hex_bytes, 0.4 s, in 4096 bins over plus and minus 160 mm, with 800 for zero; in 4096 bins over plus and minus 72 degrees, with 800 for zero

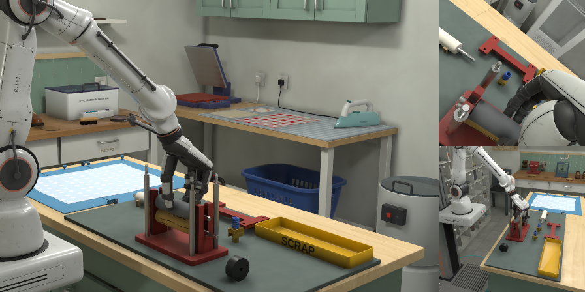R -100 528 1713, -13 98 -12, 73 17 66, 33, tips 21 40 176, 33 94 178, 9 94 177, -14 57 90, -30 56 81. Base. Camera 660, 0 21 98, 100 -1 0

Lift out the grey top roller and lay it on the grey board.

8087D6704800800800DD68048327F48077D08037FC7D57F780280C7B17FF8167C3800800800
